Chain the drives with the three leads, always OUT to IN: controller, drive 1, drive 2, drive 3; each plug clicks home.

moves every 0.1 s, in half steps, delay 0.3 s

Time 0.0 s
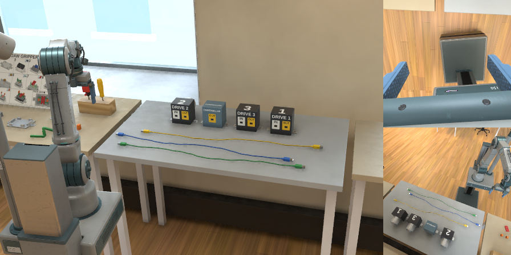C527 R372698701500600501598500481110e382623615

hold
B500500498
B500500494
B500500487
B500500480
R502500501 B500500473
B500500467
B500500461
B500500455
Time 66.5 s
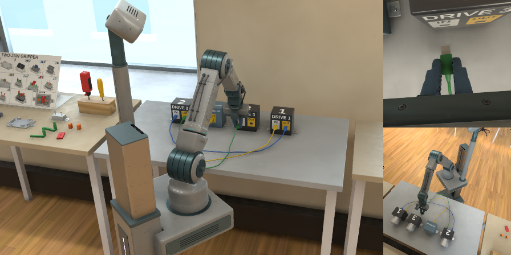C527 R542755738510595531595500468015e514646654

R502500501
R504498506
R505498509
R506498511
R504500510
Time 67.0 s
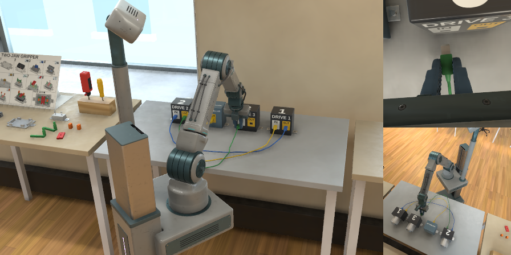C527 R542756740510594531595500468015e515648655

R504500510
R504500510
R504498510
R504498512
R504500512
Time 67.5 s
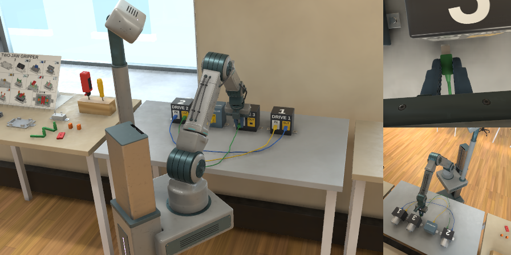C527 R543756742510595531595500468015e515649656

R504500512
R505498515
R505498515
R506498517
R506498517
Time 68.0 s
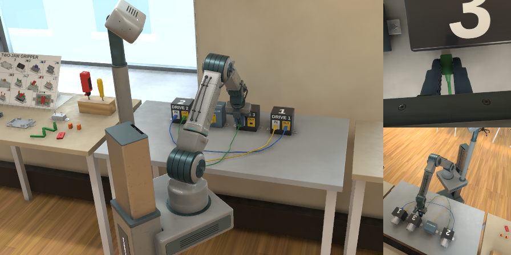C527 R544756745510595530595500468015e516651658

R506498522
hold
R507498520
hold
hold
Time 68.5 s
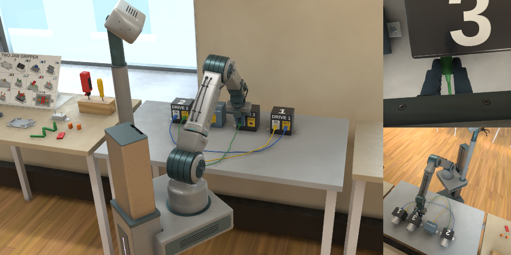C527 R545756746510595529595500468015e516652659

R500498504
R499498497
R498498495
hold
hold
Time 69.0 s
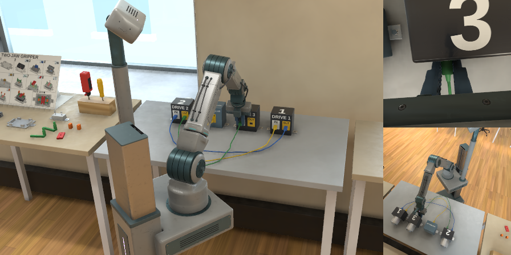C527 R545756747510595530595500468015e516652660

R501496498498500499518
hold
R500496500500500500500
R499496497500500500533
R496476488
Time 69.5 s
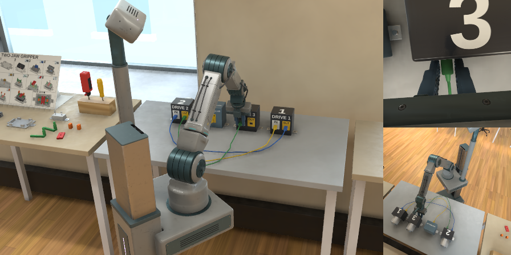C527 R545756747511595531595500468033e516652659

R493448474
R487420456
R481410441
R477408428
R475414419499500502500
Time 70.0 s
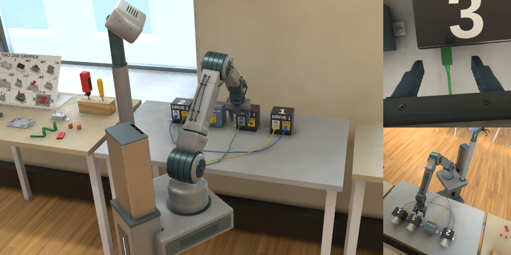C527 R544747742511594531595499468066e514645653

R473418416
R473422416
R476432430
R483448446
R490472470
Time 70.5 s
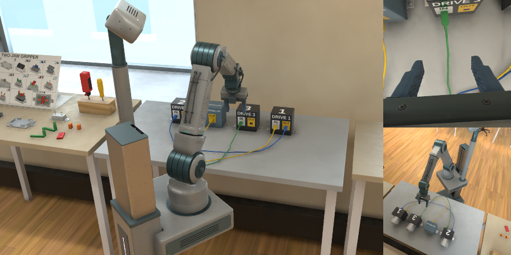C527 R538727725511594531595500468066e507632635

R496490488
hold
hold
hold
hold
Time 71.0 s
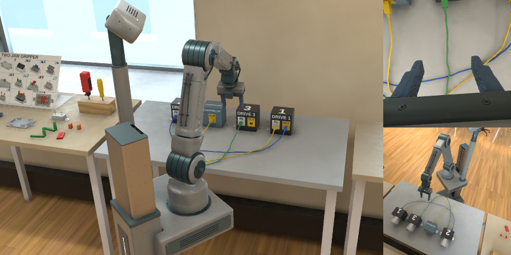C527 R534718715510595531595500468066e500626623

hold
hold
hold
hold
hold
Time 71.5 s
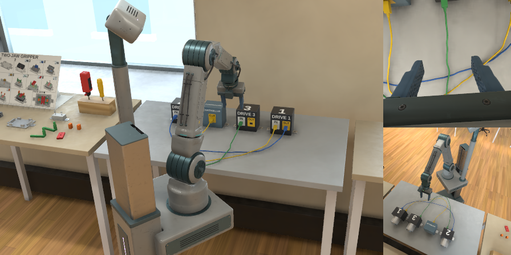C527 R534718715510595531595500468066e500626623

hold
hold
hold
hold
hold
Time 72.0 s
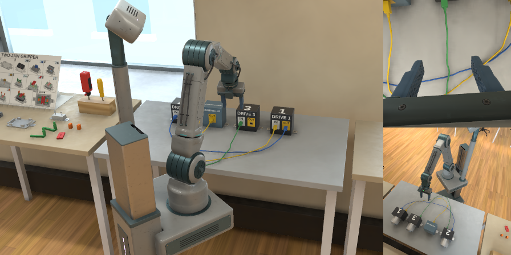C527 R534718715510595531595500468066e500626623

done
